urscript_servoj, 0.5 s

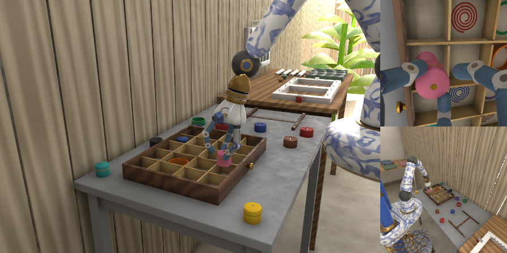R joints -23 33 -7 115 12 18 51, 521 142 99, 25 7 -97, 70 -70 13, 38, tips 0 -30 146, 18 10 144, -26 16 147. Torso joints 569. Base. Camera 402 977 458, 22 -92 -32, -97 -23 -2
servoj([-0.4072, 0.5675, -0.1291, 2.0037, 0.2066, 0.3169, 0.8937])
rq_move(187)
set_thumb([0.000, -0.030, 0.146])
set_index([0.018, 0.010, 0.144])
set_middle([-0.026, 0.016, 0.147])
set_torso([0.569])
set_base([0.000, 0.000, 0.0000])

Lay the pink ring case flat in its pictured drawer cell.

servoj([-0.3837, 0.6444, -0.0984, 2.0011, 0.2225, 0.2396, 0.8765])
rq_move(214)
set_thumb([0.000, -0.023, 0.144])
set_index([0.019, 0.011, 0.144])
set_middle([-0.019, 0.006, 0.144])
set_base([0.000, 0.000, -0.0002])
